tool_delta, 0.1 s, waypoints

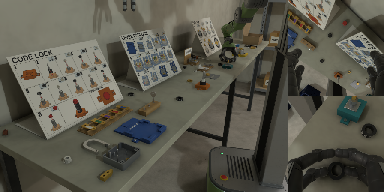R 611 444 1727, -4 80 -60, -100 0 7, 0, tips 18 -8 131, 18 6 131, -18 23 130, -18 -22 130. L -67 52 1162, -1 100 0, -8 0 100, 126, tips 18 74 147, 18 -74 147, -18 -74 147, -18 74 147. Base. Camera 455, 0 38 92, 100 0 0

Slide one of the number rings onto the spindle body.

R500500501500500500501t500500498i500496498m500498500r500503500 L500501500 B500499500
